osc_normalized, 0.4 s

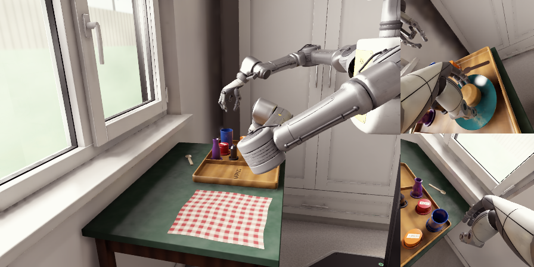R 617 -346 932, 0 0 -100, 94 34 0, 25, tips 15 30 134, 26 71 135, 6 71 135, -11 43 72. L 455 -129 795, 0 0 -100, -34 94 0, 62, tips 12 -12 134, 26 -90 136, 7 -89 135, -11 -44 68. Base. Camera 358 1071 1242, 27 -92 -29, -96 -27 -5

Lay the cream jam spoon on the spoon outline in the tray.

[0.000, 0.000, 0.000, 0.000, 0.000, 0.000, 0.29, -0.015, -0.092, 0.012, -0.015, 0.110, 0.018, -0.003, -0.083, -0.086, 0.000, 0.000, 0.000, 0.000, 0.000, 0.000, 0.000, 0.000, 0.000, -0.21, 0.000, 0.000, 0.000, 0.000, 0.000, 0.000, 0.000, 0.000, 0.000, 0.000, 0.003, 0.008, 0.000, 0.000, 0.000]
